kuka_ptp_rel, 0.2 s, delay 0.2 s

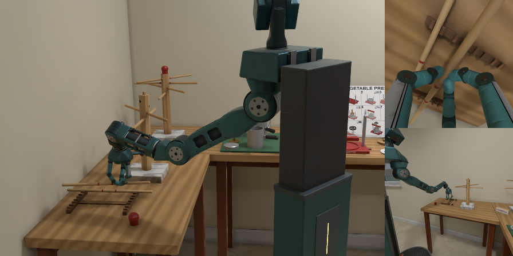R joints -27 52 55 -37 -89 -109, 635 216 82, 7 7 -99, -69 73 0, 6, tips 0 -18 152, 7 4 148, -6 4 148. Torso joints 618. Base. Camera -895 1084 778, 75 -61 -27, -64 -77 -3

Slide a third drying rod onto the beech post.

PTP_REL {A1 2.61, A2 -4.33, A3 12.53, A4 2.30, A5 -2.97, A6 -6.07}
GRIP(0.0)
